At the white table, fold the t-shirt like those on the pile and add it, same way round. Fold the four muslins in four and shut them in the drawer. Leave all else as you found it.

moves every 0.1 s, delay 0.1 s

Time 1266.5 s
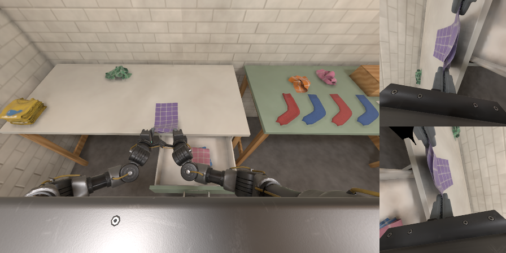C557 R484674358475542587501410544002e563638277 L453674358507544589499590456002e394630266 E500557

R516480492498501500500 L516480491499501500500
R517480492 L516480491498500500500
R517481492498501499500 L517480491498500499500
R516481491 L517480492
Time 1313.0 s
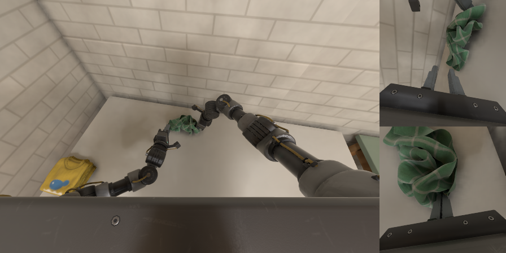C557 R517694374471595513538499592002e568610314 L474672359514534593495594467027e412639261 E500557

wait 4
R501504498
hold
R500505499
hold
hold
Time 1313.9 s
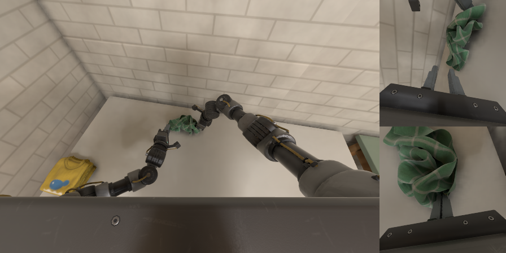C557 R517694374471595513538499592002e568610314 L474672359514534593495594467027e412639262 E500557

R500504498
hold
hold
R500505498
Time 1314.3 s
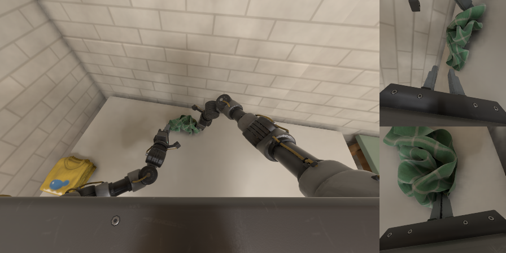C557 R517694374471595513538499592002e568610314 L474672359514534593495594467027e412639261 E500557

hold
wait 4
R501504498
hold
R500505499
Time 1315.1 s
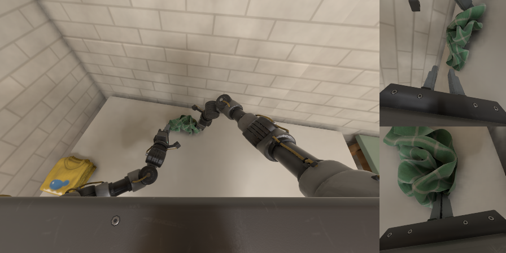C557 R517694374471595513538499592002e568610314 L474672359514534593495594467027e412639262 E500557

hold
hold
R500504498
hold
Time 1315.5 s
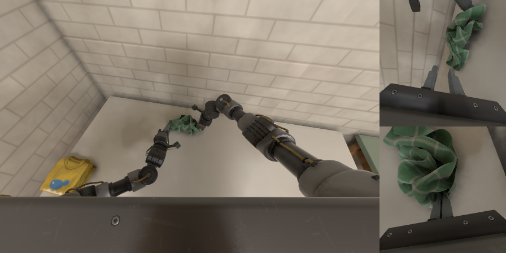C557 R517694374471595513538499592002e568610314 L474672359514534593495594467027e412639262 E500557

hold
hold
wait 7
R500500500500500500500
hold
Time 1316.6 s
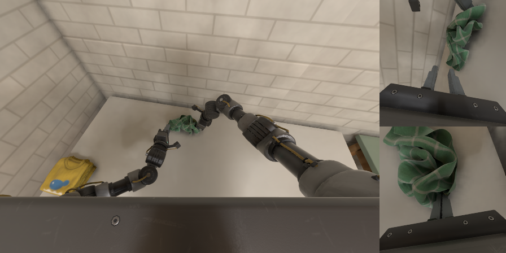C557 R517694374471595513538499592002e568611314 L474672359514534593495594467027e412639262 E500557

hold
R500500500500500500495
hold
R500500500500500500507
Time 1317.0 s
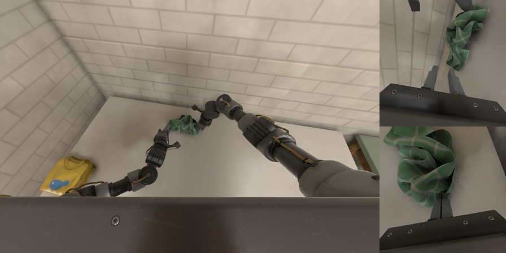C557 R517694374471595513538499592000e568611314 L474672359514534593495594467027e412639261 E500557

hold
hold
hold
R500500500500500500495
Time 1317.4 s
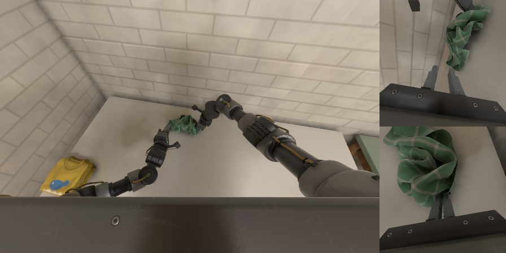C557 R517694374471595513538499592006e568611314 L474672359514534593495594467027e412639261 E500557

hold
hold
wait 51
R501498498499499500500
R503496496498499500517
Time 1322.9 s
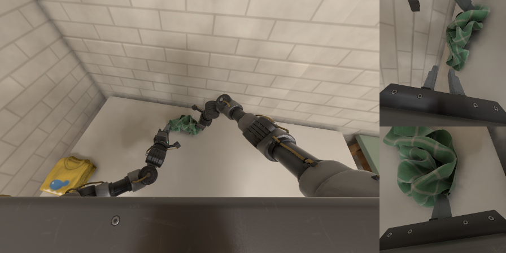C557 R517694374471595513538499592000e568611314 L474672359514534593495594467027e412639261 E500557

R503493496
R503492495499499500534
R501494494
R501497494
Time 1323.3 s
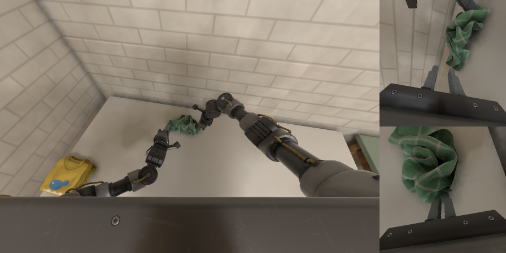C557 R518691372471595510537501593023e571611313 L474672359514534593495594467027e412639261 E500557

R500499495
R499501497
R499504498
R499507499
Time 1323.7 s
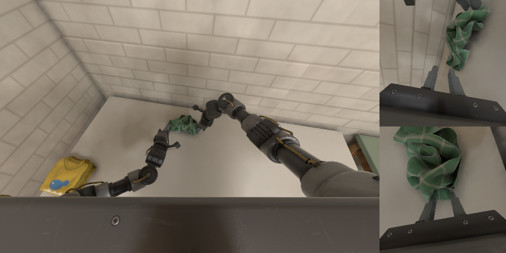C557 R518691370471595510537501593034e572612313 L474672359514534593495594467027e412639261 E500557

R499508499
R499507500
R499505500
R499504500
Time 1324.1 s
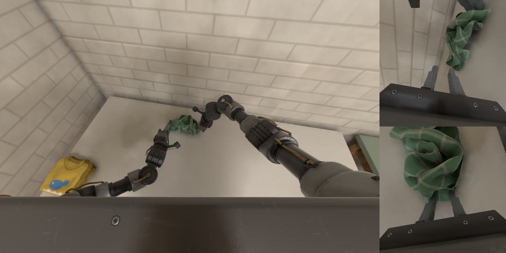C557 R518694370471595510537501593034e571612312 L474672359514534593495594467027e412639261 E500557

hold
hold
R499504500
hold
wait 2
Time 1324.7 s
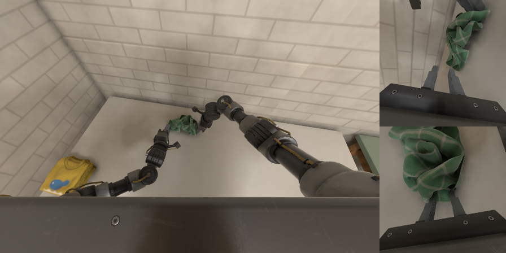C557 R517694371471595510536501593034e570612313 L474672359514534593495594467027e412639262 E500557

hold
R500503499
hold
hold
R499504499
R499504499500500500493
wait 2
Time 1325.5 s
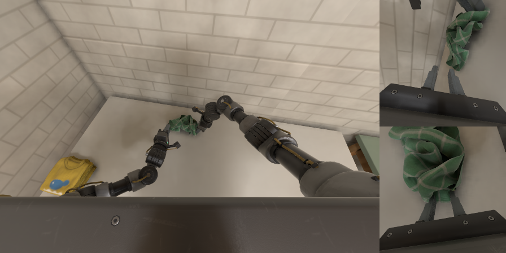C557 R517694370471595511536500593034e570612313 L474671359514534593495594467027e412639262 E500557

hold
hold
hold
R500503500499500500497
R500504500
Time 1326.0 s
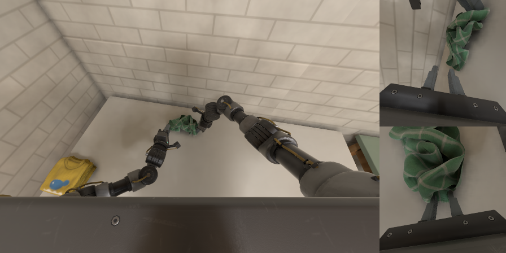C557 R517694370471595511536500593027e570612312 L474672359514534593495594467027e412639262 E500557

hold
hold
R500504499500501500495
hold
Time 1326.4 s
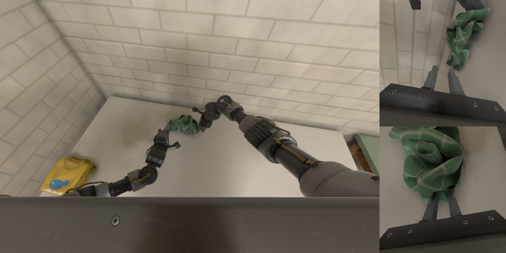C557 R517694371471595510536501593024e570612313 L474671359514534593495594467027e412639262 E500557

hold
hold
R500504499499500500496
hold
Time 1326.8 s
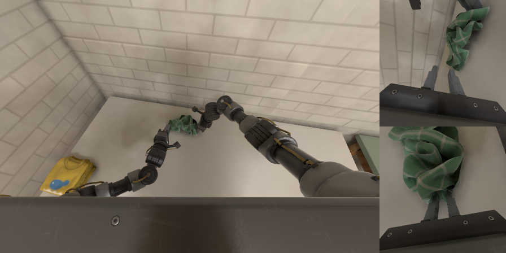C557 R517694371471595511537501593020e570612312 L474672359514534593495594467027e412639262 E500557

hold
hold
R501504499500500500495
hold
